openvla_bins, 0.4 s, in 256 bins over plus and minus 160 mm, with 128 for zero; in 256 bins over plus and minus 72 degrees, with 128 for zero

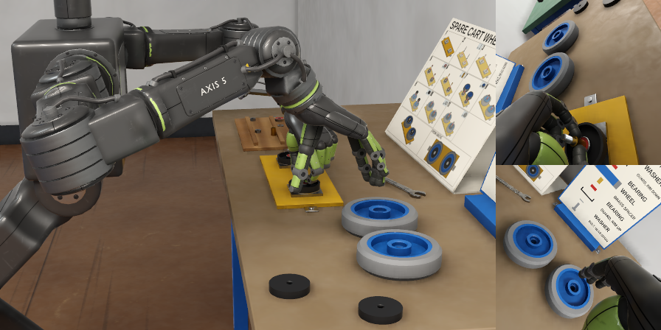R 124 21 1161, 2 95 30, 94 -12 32, 96, tips 15 -12 123, 21 106 124, 4 106 125, -13 107 122, -28 104 102. L 108 32 1487, 2 96 29, -46 -25 85, 1, tips 17 -34 106, 19 -56 108, 6 -45 63, -10 -42 56, -22 -42 51. Base. Camera 508, -2 -95 -31

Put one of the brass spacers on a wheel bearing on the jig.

128 128 128 128 128 128 255 128 128 128 128 128 128 128 128 128 128 128 128 128 128 128 128 128 128 128 128 128 9 126 136 132 127 120 132 128 128 128 128 128 128 128 128 128 128 128 128
